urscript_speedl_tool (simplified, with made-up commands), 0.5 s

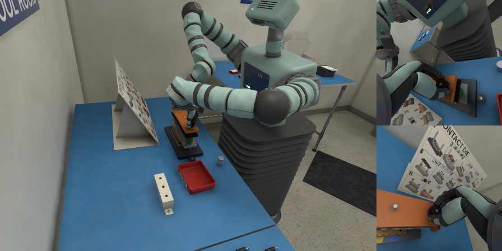R -9 468 911, 0 100 0, -97 0 23, 22, tips 12 21 104, 20 55 105, 5 57 105. L 46 469 759, 0 100 0, -38 0 -92, 21, tips 13 -24 104, 20 -57 105, 5 -58 105. Base. Camera 619, 4 53 85, 100 -7 0

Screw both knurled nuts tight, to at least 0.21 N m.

right: speedl(in_tool([0.000, 0.000, 0.000, 0.01, 0.00, 0.21]), a=5)
right: rq_move(167)
right: set_thumb([-0.001, -0.029, 0.006])
right: set_index([0.001, 0.012, 0.002])
right: set_middle([0.001, 0.011, 0.002])
left: speedl(in_tool([0.000, -0.002, 0.000, 0.00, -0.01, 0.33]), a=5)
left: rq_move(172)
left: set_thumb([0.004, 0.036, 0.009])
left: set_index([0.003, -0.025, 0.005])
left: set_middle([0.000, -0.022, 0.007])
set_base([0.000, 0.000, 0.000])
